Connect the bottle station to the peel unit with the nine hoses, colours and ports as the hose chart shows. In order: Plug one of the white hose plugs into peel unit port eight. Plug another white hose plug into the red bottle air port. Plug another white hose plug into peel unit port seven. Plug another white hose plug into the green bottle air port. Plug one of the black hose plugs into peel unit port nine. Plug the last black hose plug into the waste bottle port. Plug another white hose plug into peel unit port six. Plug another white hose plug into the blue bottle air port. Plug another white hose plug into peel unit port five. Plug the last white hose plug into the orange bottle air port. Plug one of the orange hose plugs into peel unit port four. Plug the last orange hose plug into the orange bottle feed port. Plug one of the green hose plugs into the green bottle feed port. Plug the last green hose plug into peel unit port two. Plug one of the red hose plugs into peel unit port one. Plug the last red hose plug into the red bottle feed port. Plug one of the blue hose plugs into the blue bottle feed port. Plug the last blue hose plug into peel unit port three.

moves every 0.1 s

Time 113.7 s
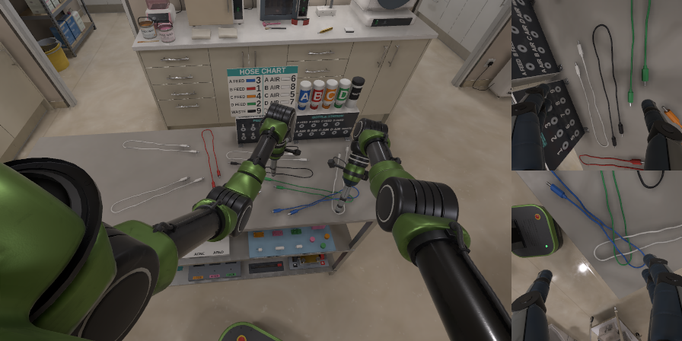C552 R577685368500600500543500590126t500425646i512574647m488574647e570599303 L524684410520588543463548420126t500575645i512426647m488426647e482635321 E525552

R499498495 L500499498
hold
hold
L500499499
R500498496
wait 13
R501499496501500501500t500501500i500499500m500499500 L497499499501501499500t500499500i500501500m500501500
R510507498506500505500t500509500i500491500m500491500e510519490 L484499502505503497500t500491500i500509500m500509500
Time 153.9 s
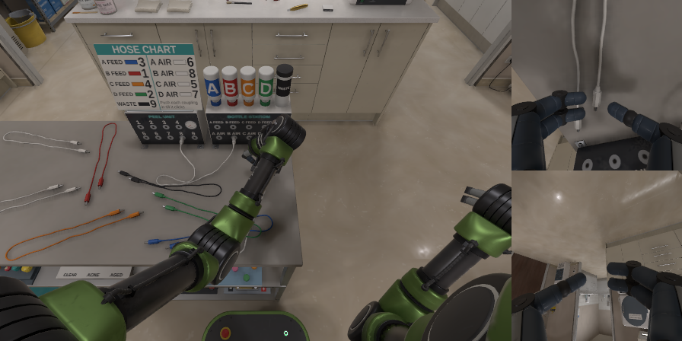C555 R646640325532572561409506541026t500478630i512521631m488521631e565658253 L506673373504600509408500540027t500523630i512479631m488479630e475640291 E500554

L499509499t500492496i500506498m500505498
L499514499t500497498i500502499m500502499
L499516499t500492496i500507497m500507497
L499515499t500500501i500501500m500501500
L499512499t500495499i500504499m500504499
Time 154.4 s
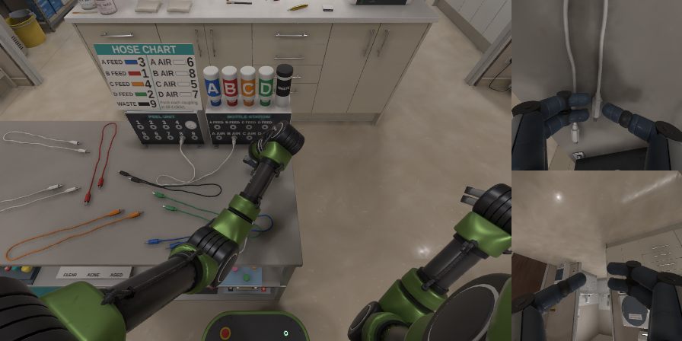C555 R646640325532572561409506541026t500478630i512521631m488521631e565658253 L506678373504600509409500541014t500515626i512484629m488484628e474641290 E500554

Lt500504503i500497502m500498502
L499502499501500499500
hold
hold
L499499500500500500500
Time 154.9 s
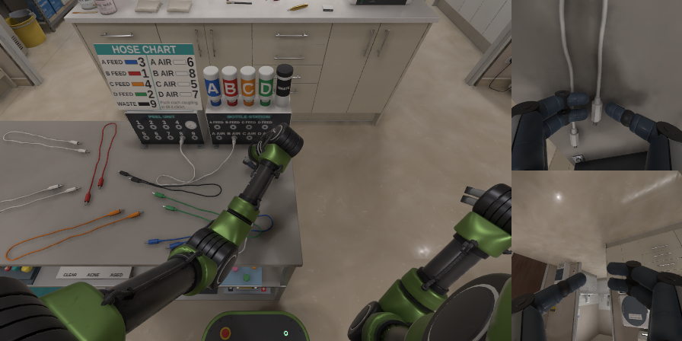C555 R646640325532572561409506541026t500478630i512521631m488521631e565658253 L506680373504599509409500541020t500519629i512482630m488482630e474641289 E500554

hold
hold
hold
L499500499t500496500i500505500m500505500
hold
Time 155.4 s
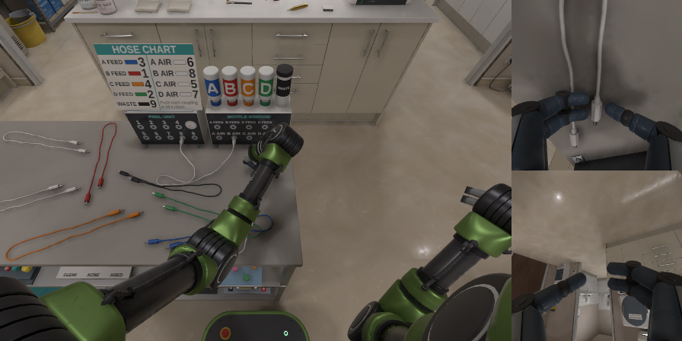C555 R646640325532572561409506541026t500478630i512521631m488521631e565658253 L506680373504600509409500541017t500518629i512483631m488484630e474641289 E500554

L499501499t500496500i500505500
L499502499t500496500i500505500m500505500
L499503499t500496500i500505500m500505500
Lt500501501i500505500m500499500
L499504499t500500501i500501500m500501500
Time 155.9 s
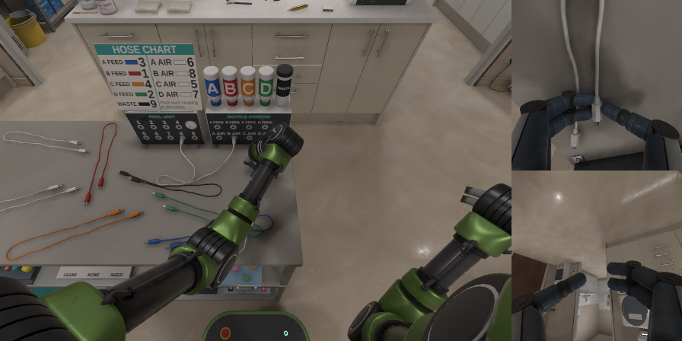C555 R646640325532572561409505541026t500478630i512521631m488521631e565658253 L506680374504599509409500541008t500514629i512489631m488488631e474641290 E500554

Lt500493496i500506497m500507497
L499504499t500485490i500511493m500513493
Lt500481486i500515491m500516490
Li500514492
Lt500484489m500515491
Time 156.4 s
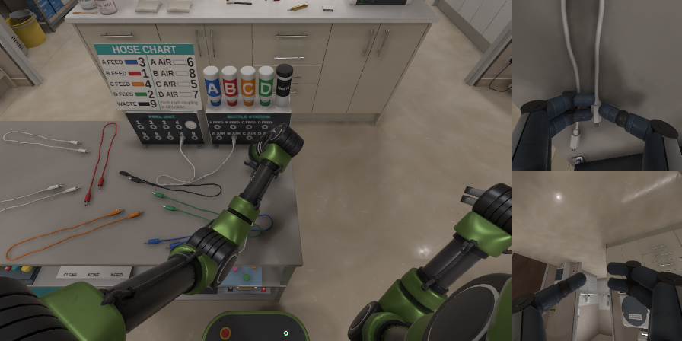C555 R646640325532572561409505541026t500478630i512521631m488521631e565658253 L506681373504599509409500541004t500511626i512490629m488489630e474641289 E500554

L498494499
L498479499
L495460500
L488445501500499499500
L476441503501498499500
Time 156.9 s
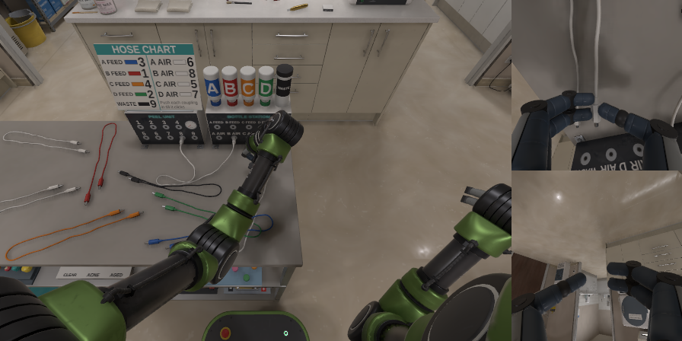C555 R646640325532572561409505541026t500478630i512521631m488521631e565658253 L504667374505599509409501540004t500510626i512489630m488488631e474640291 E500554

L462444506502497498500
L449453508503497498500
L439462510503497498500
L433473511503496498500
L430483512501494497500
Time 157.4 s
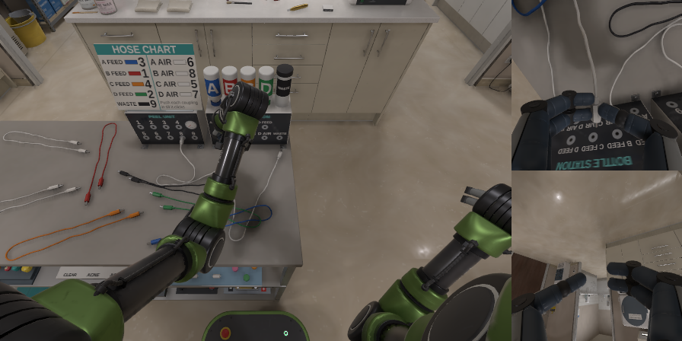C555 R646640325532572561409505541026t500478630i512521631m488521631e565658253 L480649378508599514407502536004t500510626i512489630m488488631e467639296 E500554

L428491512499492497500
L428496512497491496500
L427499513496490496500
L427504513494489495500
L428511513494489495500
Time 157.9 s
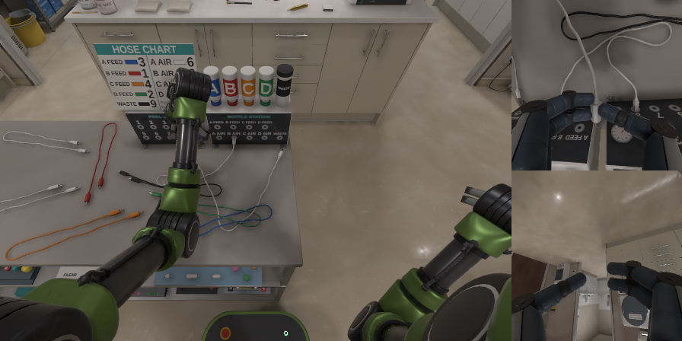C555 R646640325532572561409505541026t500478630i512521631m488521631e565658253 L449649384513599509403511521004t500510626i512489630m488488631e452638301 E500554

L431520512495490495500
L437528512497492496500
L445534512499493497500
L456536513500495498500
L469537515
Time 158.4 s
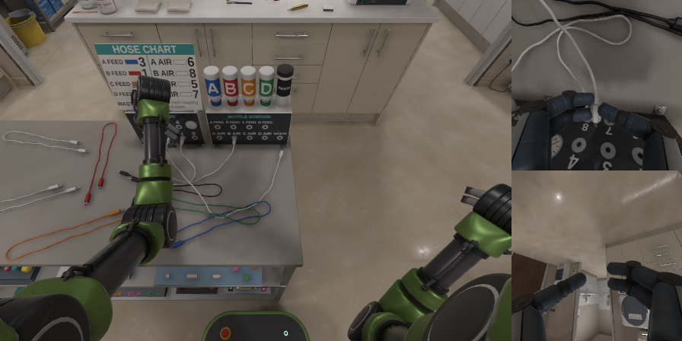C555 R646640325532572561409506541026t500478630i512521631m488521631e566658253 L424662390518598506402517510004t500510626i512489630m488488631e440636304 E500554

L481533516501498500500
L491528515
L497519511
L500510505
hold
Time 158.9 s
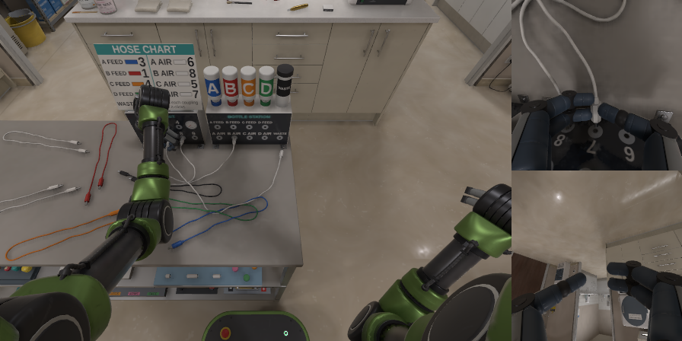C555 R646640325532572561409506541026t500478630i512521631m488521631e566658252 L421672395518598507402517509004t500510626i512489630m488488631e438634306 E500554

L500500499
hold
hold
L500499503501501500500
L500500507501502500500
L500499509
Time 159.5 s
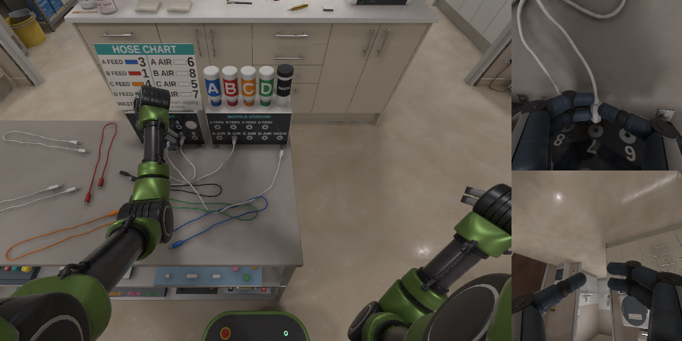C555 R646640325532572561409506541026t500478630i512521631m488521631e566658253 L421673396517598508402517510004t500510626i512489630m488488631e438634306 E500554

L500499509
L500499508
L500499507
L500498508
L500499511
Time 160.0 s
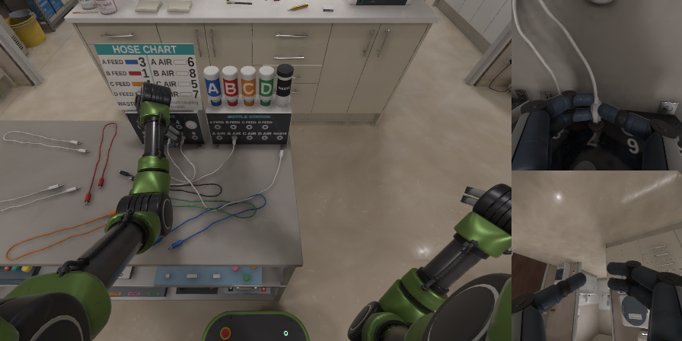C555 R646640325532572561409506541026t500478630i512521631m488521631e565658253 L421673400517598508402517510004t500510625i512489630m488488631e438631310 E500554

L500499512
L500499513
L499498513
L499499511
L499499510
